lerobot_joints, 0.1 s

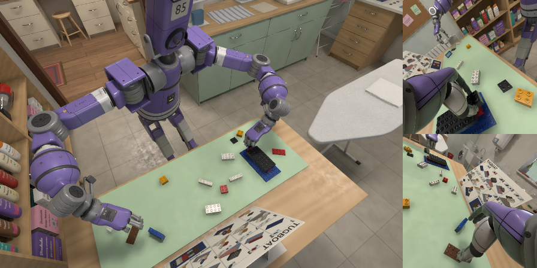R joints 103 99 -85 92 119 -57 -49, 401 -499 1001, 0 0 -100, 84 54 0, 78, tips 15 0 124, 23 93 125, 6 94 125, -10 40 66. L joints 96 43 -78 87 110 -71 -65, 490 114 943, 0 0 -100, 21 98 0, 15, tips 16 -25 124, 16 -66 126, 7 -45 62, -10 -43 55. Torso joints 451. Base. Camera 733 -429 1729, -45 42 -79, 71 71 -3
{"right_j1.pos": 103.4, "right_j2.pos": 99.1, "right_j3.pos": -85.2, "right_j4.pos": 92.2, "right_j5.pos": 118.7, "right_j6.pos": -57.2, "right_j7.pos": -48.8, "right_grip.pos": 81, "right_thumb_x.pos": 15.3, "right_thumb_y.pos": 0.4, "right_thumb_z.pos": 124.1, "right_index_x.pos": 23.4, "right_index_y.pos": 93.2, "right_index_z.pos": 125.2, "right_middle_x.pos": 6.4, "right_middle_y.pos": 93.5, "right_middle_z.pos": 125.0, "right_ring_x.pos": -9.8, "right_ring_y.pos": 40.3, "right_ring_z.pos": 65.7, "left_j1.pos": 96.4, "left_j2.pos": 43.5, "left_j3.pos": -78.1, "left_j4.pos": 87.4, "left_j5.pos": 110.3, "left_j6.pos": -71.5, "left_j7.pos": -65.1, "left_grip.pos": 16, "left_thumb_x.pos": 15.8, "left_thumb_y.pos": -25.0, "left_thumb_z.pos": 124.2, "left_index_x.pos": 15.7, "left_index_y.pos": -65.7, "left_index_z.pos": 125.6, "left_middle_x.pos": 6.7, "left_middle_y.pos": -45.2, "left_middle_z.pos": 62.4, "left_ring_x.pos": -10.2, "left_ring_y.pos": -43.1, "left_ring_z.pos": 55.3, "t1.pos": 450.8, "forward.pos": 0.0, "left.pos": 0.0, "turn_left.pos": 0.0}

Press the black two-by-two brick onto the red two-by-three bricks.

{"right_j1.pos": 103.4, "right_j2.pos": 99.0, "right_j3.pos": -85.2, "right_j4.pos": 92.2, "right_j5.pos": 118.7, "right_j6.pos": -57.2, "right_j7.pos": -48.8, "right_grip.pos": 81, "right_thumb_x.pos": 15.5, "right_thumb_y.pos": 0.5, "right_thumb_z.pos": 124.1, "right_index_x.pos": 23.4, "right_index_y.pos": 93.1, "right_index_z.pos": 125.2, "right_middle_x.pos": 6.3, "right_middle_y.pos": 93.6, "right_middle_z.pos": 125.0, "right_ring_x.pos": -9.8, "right_ring_y.pos": 40.5, "right_ring_z.pos": 65.4, "left_j1.pos": 95.7, "left_j2.pos": 42.9, "left_j3.pos": -78.2, "left_j4.pos": 86.5, "left_j5.pos": 110.0, "left_j6.pos": -71.1, "left_j7.pos": -65.8, "left_grip.pos": 0, "left_thumb_x.pos": 17.2, "left_thumb_y.pos": -45.5, "left_thumb_z.pos": 118.4, "left_index_x.pos": 18.4, "left_index_y.pos": -45.7, "left_index_z.pos": 119.2, "left_middle_x.pos": 6.7, "left_middle_y.pos": -45.2, "left_middle_z.pos": 62.3, "left_ring_x.pos": -10.2, "left_ring_y.pos": -43.2, "left_ring_z.pos": 55.2, "t1.pos": 450.8, "forward.pos": 0.0, "left.pos": 0.0, "turn_left.pos": 0.0}
